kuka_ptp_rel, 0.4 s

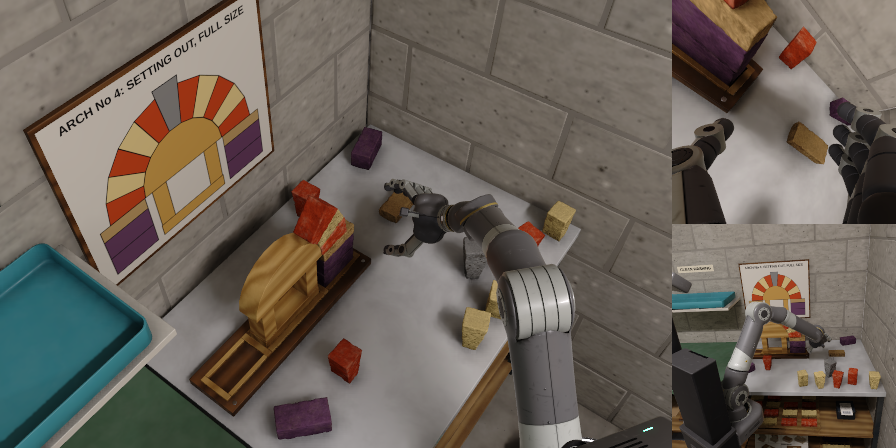R joints 2 29 -18 100 70 43 -66, 785 -66 129, 71 31 -64, 69 -49 53, 126, tips 0 -76 176, 30 73 178, 0 74 178, -30 74 178. Torso joints 603. Base. Camera -118 476 1376, 59 -25 -77, -40 -92 -1

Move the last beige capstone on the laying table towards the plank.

PTP_REL {A1 6.94, A2 12.14, A3 0.63, A4 -14.41, A5 1.61, A6 10.39, A7 9.72}
GRIP(126.1)
